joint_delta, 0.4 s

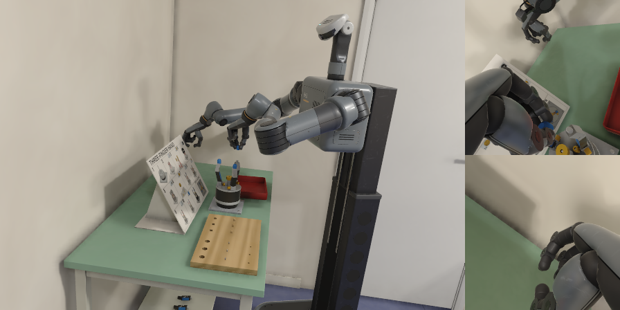R joints -6 68 -9 108 38 -56 48, 527 -479 169, -1 0 -100, 94 -33 -1, 7, tips 17 30 107, 25 63 109, 6 44 75, -13 40 67. L joints 67 28 -77 128 40 -74 64, 359 -164 271, -5 -2 -100, -64 77 2, 6, tips 17 -36 123, 24 -58 124, 6 -57 124, -13 -42 57. Torso joints 760. Base. Camera 691 1313 679, -20 -94 -29, -98 18 8

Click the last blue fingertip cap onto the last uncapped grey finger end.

R500500500500501501500500t500500500i500500500m500500500r500500500 L486461452459436510549494t502486495i499507498m500507497r500501501 B500500500
